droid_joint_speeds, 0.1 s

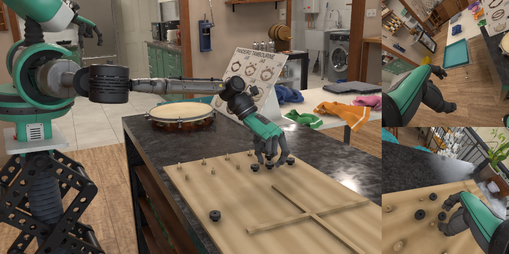R joints 104 76 -110 74 60 -64 72, 520 -624 37, 1 0 -100, 46 -89 0, 37, tips 15 21 125, 23 72 125, 6 73 125, -10 40 66, -21 39 60. L joints 129 99 -70 130 92 -107 44, 307 382 319, 3 -1 -100, -96 -29 -3, 75, tips 15 -2 124, 24 -92 125, 7 -92 125, -10 -40 66, -21 -39 60. Torso joints 279. Base. Camera -96 -1372 444, 43 85 -30, 88 -47 -6

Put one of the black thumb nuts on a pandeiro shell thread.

[-0.01, 0.02, -0.01, 0.00, 0.00, 0.03, 0.00, 0.61, 0.000, 0.000, 0.000, 0.000, 0.000, 0.000, 0.000, 0.000, 0.000, 0.000, 0.000, 0.000, 0.000, 0.000, 0.000, 0.01, 0.00, 0.01, 0.01, 0.01, -0.01, 0.01, 0.22, 0.000, 0.000, 0.000, 0.000, 0.000, 0.000, 0.000, 0.000, 0.000, 0.000, 0.000, 0.000, 0.000, 0.000, 0.000, 0.000, 0.000, 0.000, 0.00]
